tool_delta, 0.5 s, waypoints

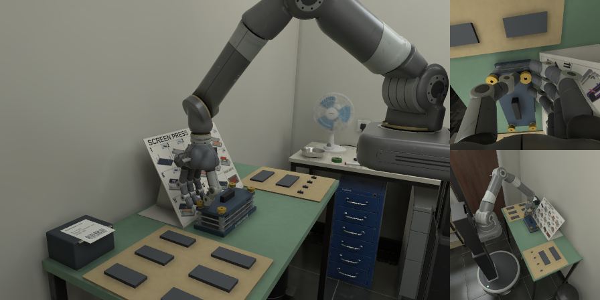R -65 382 903, 1 100 0, -76 0 65, 20, tips 0 -21 176, 30 17 177, 0 22 178, -30 16 177. Base. Camera 481, 0 24 97, 100 -2 0

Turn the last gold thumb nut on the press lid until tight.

R500501500499500631486t500506498i500500500m500493498r500501500 B500500500
